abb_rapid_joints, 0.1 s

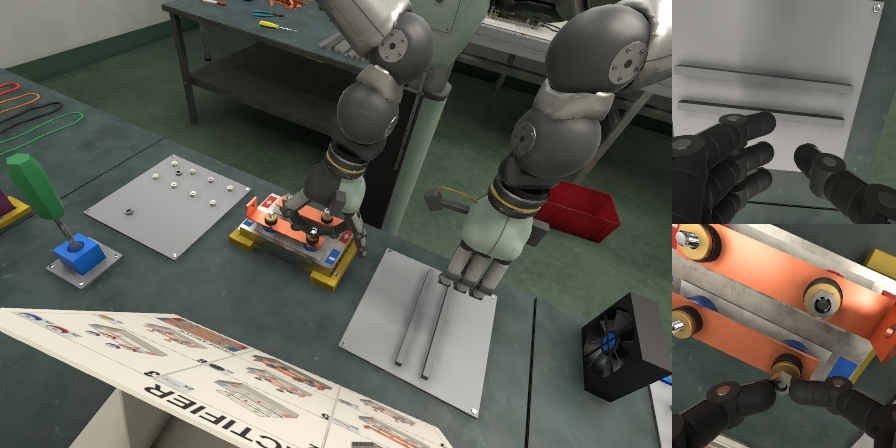R joints 104 -10 -118 77 -74 13 57, 541 40 80, 11 -18 -98, -45 87 -21, 7, tips 0 -14 129, 23 92 138, 0 11 130, -23 87 141. L joints 111 47 -118 104 -74 11 148, 524 282 119, 0 -1 -100, -100 -5 0, 13, tips 0 16 145, 23 -15 146, 0 -15 147, -23 -15 147. Torso joints 726. Base. Camera 903 200 517, -66 -23 -72, -44 89 12
T_ROB_R: MoveAbsJ [104.2,-9.7,-118.2,76.5,-73.6,13.3,56.9], vmax, fine, tool0;
T_ROB_R: g_MoveTo 7.4;
T_ROB_R: Set_thumb [0.0,-14.4,128.7];
T_ROB_R: Set_index [23.0,91.7,138.2];
T_ROB_R: Set_middle [0.0,10.7,130.4];
T_ROB_R: Set_ring [-23.0,87.0,140.7];
T_ROB_L: MoveAbsJ [110.7,46.7,-117.9,103.6,-74.2,10.9,147.6], vmax, fine, tool0;
T_ROB_L: g_MoveTo 13.4;
T_ROB_L: Set_thumb [0.0,16.4,144.6];
T_ROB_L: Set_index [23.0,-14.8,146.4];
T_ROB_L: Set_middle [0.0,-14.7,146.5];
T_ROB_L: Set_ring [-23.0,-14.7,146.5];
Set_torso [725.9];
Set_base [0.0,0.0,0.0];

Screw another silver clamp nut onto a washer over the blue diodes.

T_ROB_R: MoveAbsJ [103.3,-13.3,-120.6,67.8,-75.9,21.4,77.7], vmax, fine, tool0;
T_ROB_R: g_MoveTo 0.0;
T_ROB_R: Set_thumb [0.0,-12.4,127.9];
T_ROB_R: Set_index [23.0,93.8,137.1];
T_ROB_R: Set_middle [0.0,6.9,128.8];
T_ROB_R: Set_ring [-23.0,86.9,140.8];
T_ROB_L: g_MoveTo 14.4;
T_ROB_L: Set_thumb [0.0,17.1,144.9];
T_ROB_L: Set_index [23.0,-15.2,146.6];
T_ROB_L: Set_middle [0.0,-14.9,146.8];
T_ROB_L: Set_ring [-23.0,-14.8,146.7];
